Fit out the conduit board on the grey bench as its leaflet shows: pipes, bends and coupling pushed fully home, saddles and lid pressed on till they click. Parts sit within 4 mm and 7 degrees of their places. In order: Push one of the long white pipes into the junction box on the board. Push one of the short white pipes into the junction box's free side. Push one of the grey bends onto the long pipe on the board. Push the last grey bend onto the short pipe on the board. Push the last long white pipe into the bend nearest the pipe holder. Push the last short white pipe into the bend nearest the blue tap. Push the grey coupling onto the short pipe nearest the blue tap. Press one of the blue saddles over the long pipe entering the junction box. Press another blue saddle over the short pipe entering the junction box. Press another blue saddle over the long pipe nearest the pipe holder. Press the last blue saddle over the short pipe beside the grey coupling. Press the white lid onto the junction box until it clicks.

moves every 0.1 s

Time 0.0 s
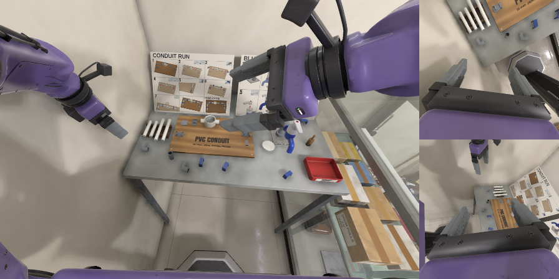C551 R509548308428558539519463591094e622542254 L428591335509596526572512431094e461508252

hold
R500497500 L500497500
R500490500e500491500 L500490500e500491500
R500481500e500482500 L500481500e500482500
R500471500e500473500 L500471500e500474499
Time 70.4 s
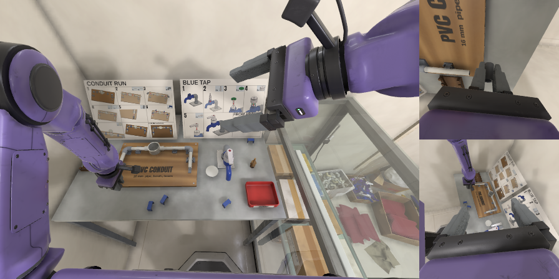C551 R509548308428558539519463591094e622542254 L410659317484599502494501400020e438528289

L540495512502469475500e452494489
L540496512504469476500e452497488
L540497512506469476500
L540497512507468477500
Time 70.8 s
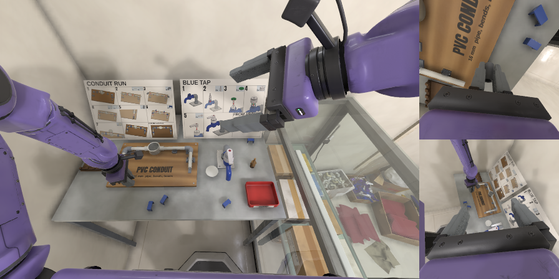C551 R509548308428558539519463591094e622542254 L422658321509600504526501404020e424526286

L541498511509468477500
L541499512511468478500
L541500512513469479500
L542500512515469481500
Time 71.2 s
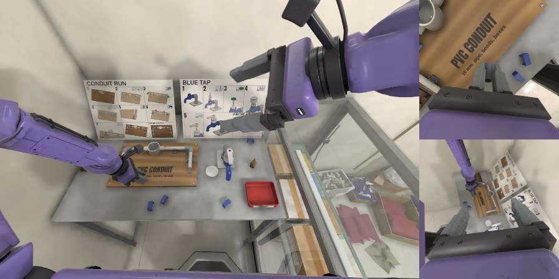C551 R509548308428558539519463591094e622542254 L435657324528594520556501417020e408529281

L542501511516469482500
L543501511518469484500
L543501511519469485500e435586481
L541501513520468487500
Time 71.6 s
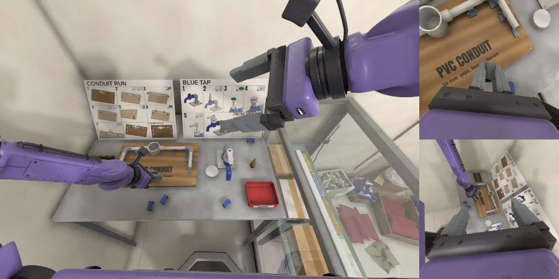C551 R510548308428558539519463591094e622542254 L449658327534583544579501439020e386547275

L540500515522467489500
L541501516523467490500
L545502516525467491500
L550504514524469492500
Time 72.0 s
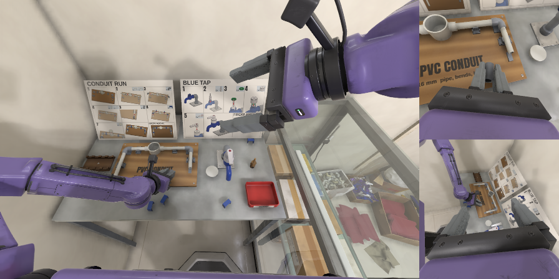C551 R510548308428558539519463591094e622542254 L460660332521568571595503469020e386568283

L552506512523471493500
L547507508519477495500
L539507505514482497500
L526505502509489498500
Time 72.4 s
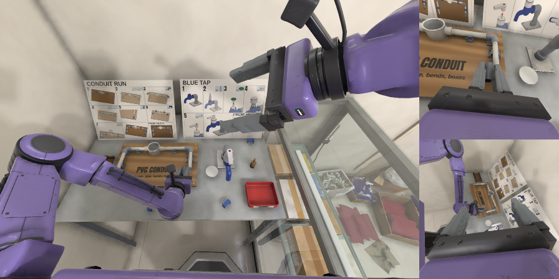C551 R509548308428558539519463591094e622542254 L474661336503550587600501496020e408581299

hold
hold
hold
hold
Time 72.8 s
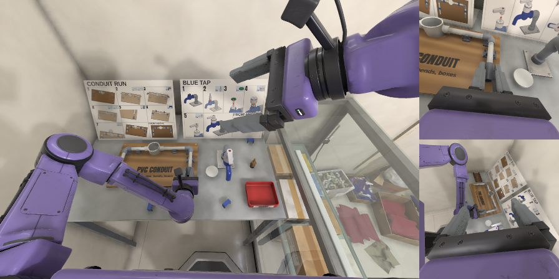C551 R509548308428558539519463591094e622542254 L478662336499546589600500501020e414584302

hold
hold
hold
L500501501
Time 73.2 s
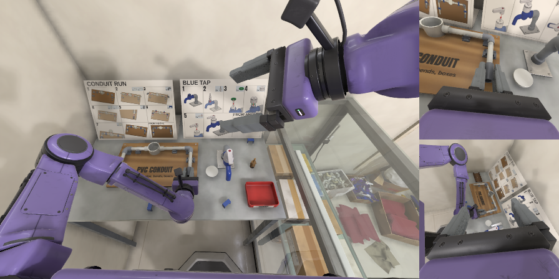C551 R509548308428558539519463591094e622542254 L478662336499546589600500501020e414584302

L501503502499500500500
L501506502
L501508501
L501509500
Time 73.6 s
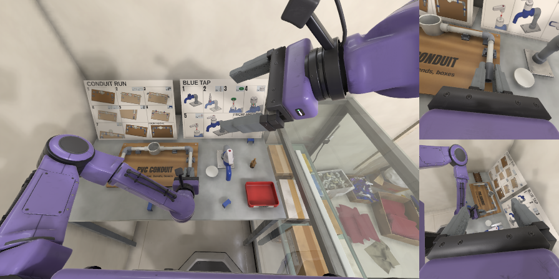C551 R509548308428558539519463591094e622542254 L478664337499547588600500501020e415585302

L500507500
L500505502
L499503504
L500501508
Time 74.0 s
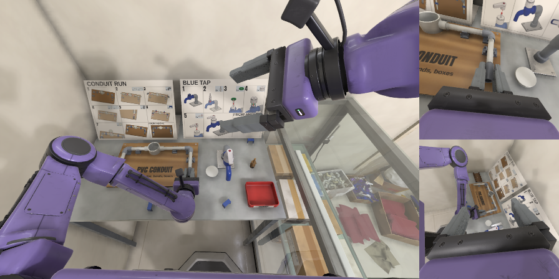C551 R509548308428558539519463591094e622542254 L478665337499547588600500501020e415586302

L500500510
L500500512
L500500512
L499500511
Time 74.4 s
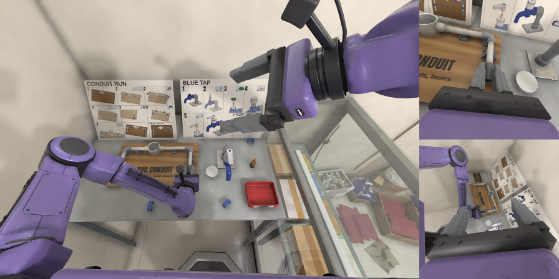C551 R509548308428558539519463591094e622542254 L478665341499547588600500501020e414586301

L500500510
hold
L500500504
hold
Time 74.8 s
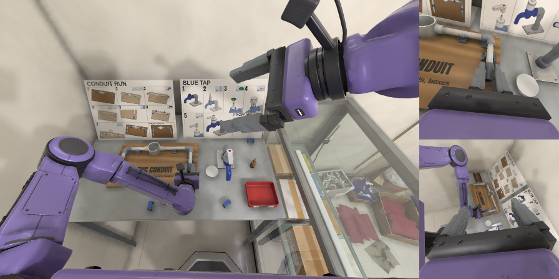C551 R509548308428558539519463591094e622542254 L478665343499547588600500501020e414586301

hold
hold
L500500500500500500514
hold
hold
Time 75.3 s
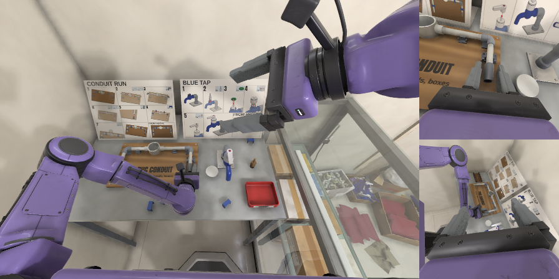C551 R509548308428558539519463591094e622542254 L478665343499547588600500501034e414586301

L500500500
L500499500
L500492500
L501483499500501500500
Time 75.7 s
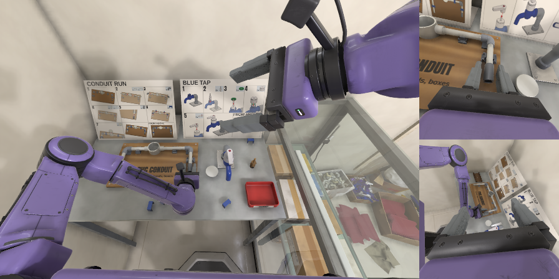C551 R509548308428558539519463591094e622542254 L478665343499547588600500500034e414586301

L506476492498506500500
L514473482494512500500
L525476468490521501500
L535481456487529502500
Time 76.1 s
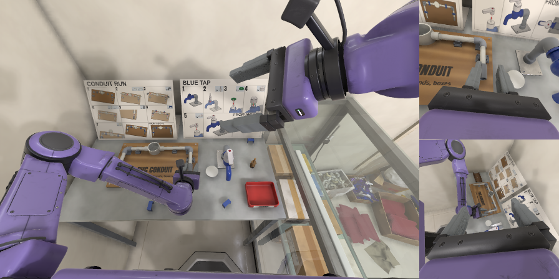C551 R509548308428558539519463591094e622542254 L483657337510553584599501487034e410580300

L542487447485534503500
L546492442484537505500
L549497439484538506500
L551501437484538508500
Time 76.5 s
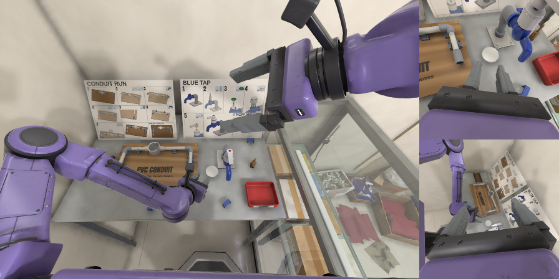C551 R509548308428558539519463591094e622542254 L496655320536566566588501452034e407575299

L551505437485536509500
L548508440487533509500
L540510449490525507500
L530509461494518505500
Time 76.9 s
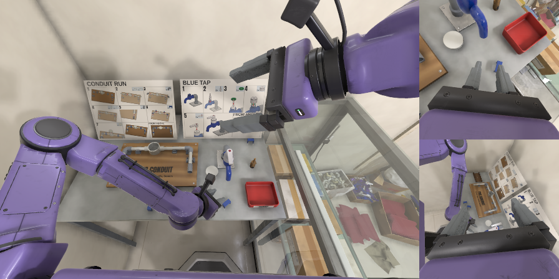C551 R509548308428558539519463591094e622542254 L510657303547577543568500426034e415571302

L518507476
L509504487498505502500
L503502495
hold
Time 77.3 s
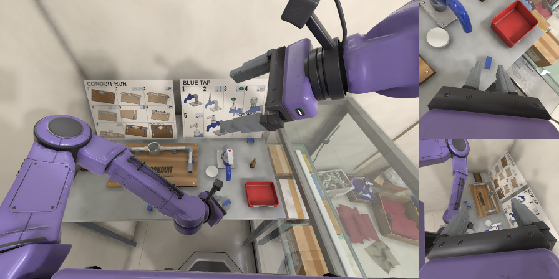C551 R509548308428558539519463591094e622542254 L513658298548579539563500422034e420571304

hold
hold
L505506505500502500500
L510513509500503500500
L512521510500504500500
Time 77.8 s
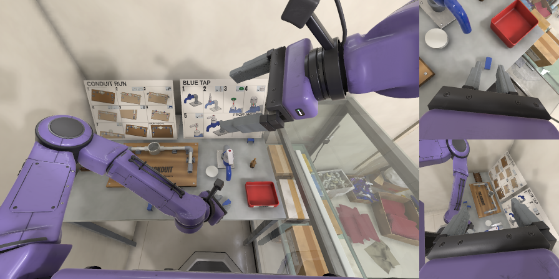C551 R509548308428558539519463591094e622542254 L514659299548579538562500422034e421572304

L511524508
L507523505
L504519503
L501512501501501500500
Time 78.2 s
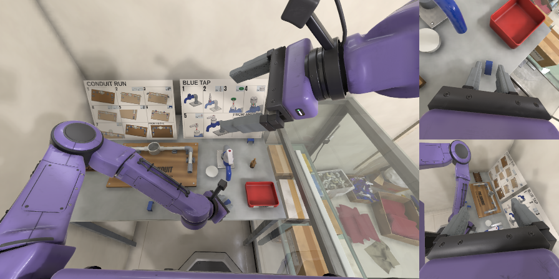C551 R509548308428558539519463591094e622542254 L517666301549579537560500420034e424577305

hold
L500502500
L500501500500500500473
hold
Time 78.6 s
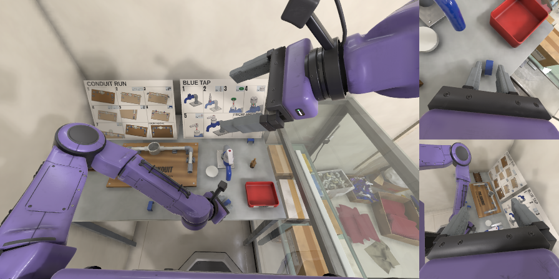C551 R509548308428558539519463591094e622542254 L517668302549579537560500420023e424578305

L500500500
hold
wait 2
L500491500
L499483501e498485500
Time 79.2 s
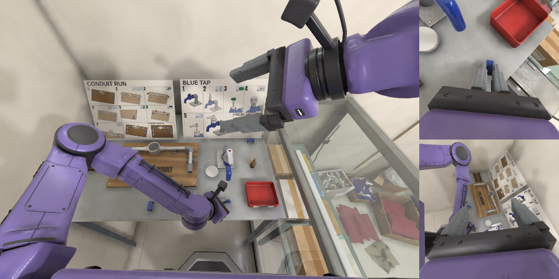C551 R509548308428558539519463591094e622542254 L517667302549579537560500420015e424578305

L492476509500496499500e490478498
L483474519500491500500e483475496
L469477534500484500500
L457480548500478500500
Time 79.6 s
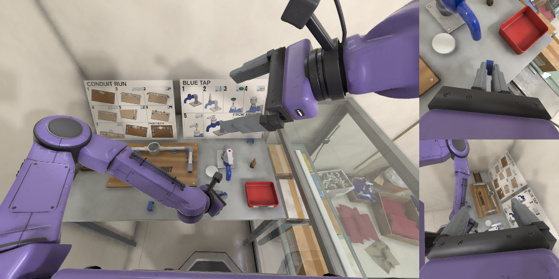C551 R509548308428558539519463591094e622542254 L512660308546579541567500426015e420572304

L447484558500473500500
L442488563500471500500
L440491565500471500500
L440494566500471500500
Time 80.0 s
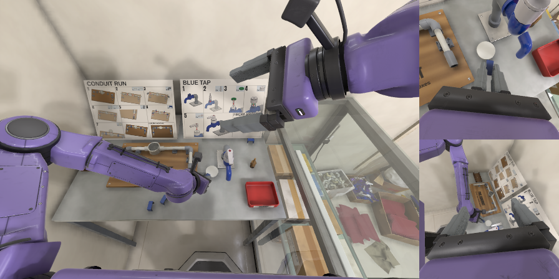C551 R509548308428558539519463591094e622542254 L495656327532579552586499448015e408568299

L440495567500471500500
L440497566500472500500
L439499566500473501500
L440501565500474501500
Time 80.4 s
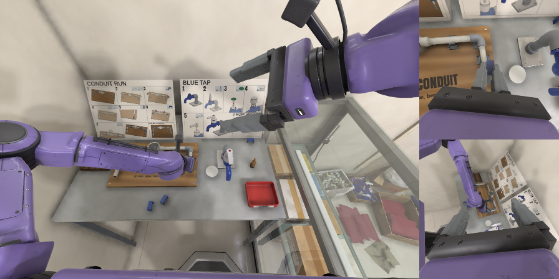C551 R509548308428558539519463591094e622542254 L477655347516579559597499475015e400567295

L442503563500476501500
L447505558501479500500
L456506547501484500500
L467506535501489500500
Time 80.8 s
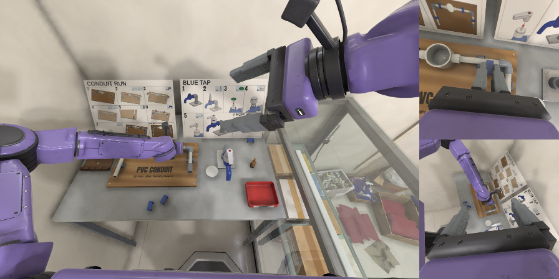C551 R509548308428558539519463591094e622542254 L461657364502579561600500497015e399568294

L480504521
hold
hold
hold
hold
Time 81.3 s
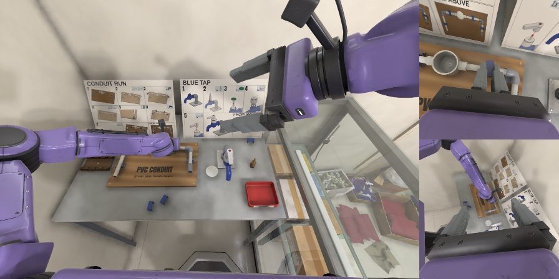C551 R509548308428558539519463591094e622542254 L458657368500579562600500500015e399569294

L499506499
L498510499
L498513499500500501500
L499513500
